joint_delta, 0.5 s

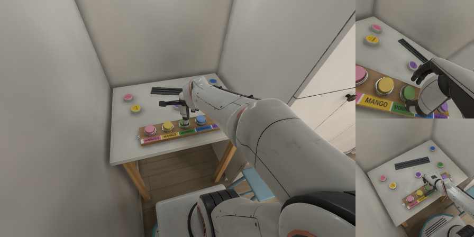R joints 3 -20 138 -21 30 12, 488 -23 74, 0 0 -100, 98 -22 0, 63, tips 21 25 177, 34 109 178, 9 109 178, -14 59 91, -30 54 81. Torso joints 417. Camera 16 137 622, 65 -17 -74, -25 -97 0

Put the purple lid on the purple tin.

R536652357693484226503t500499500i500501500m500501500r500499502l500501502
